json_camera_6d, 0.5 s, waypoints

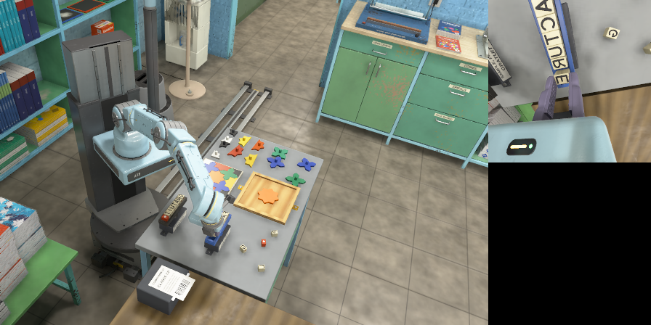R -93 227 1324, 5 57 82, 92 29 -26, 20. Base. Camera 1140, 11 -75 -65
{"arm": {"position": [-0.093, 0.227, 1.324], "rotation": [0.388, -0.770, 0.506, 0.920, 0.293, -0.260], "gripper": 0.020}, "base": [0.000, 0.000, 0.000]}

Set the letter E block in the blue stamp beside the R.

{"arm": {"position": [-0.093, 0.229, 1.332], "rotation": [0.388, -0.770, 0.506, 0.920, 0.293, -0.260], "gripper": 0.012}, "base": [0.000, 0.000, 0.000]}
